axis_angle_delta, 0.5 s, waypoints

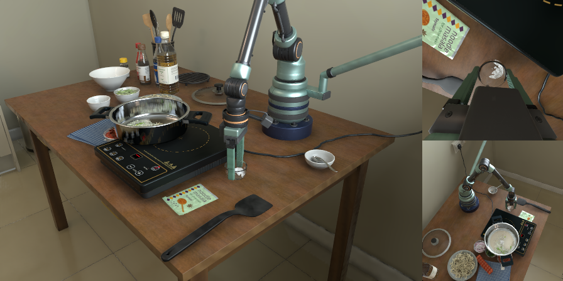R 356 109 35, 0 0 -100, -89 -46 0, 61. Camera 948 721 556, -57 -69 -45, -76 65 -3

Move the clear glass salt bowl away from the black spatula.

position: -0.1 -0.1 -1.1; rotation: -0.29 0.95 -0.07 0.1; gripper: 5.3
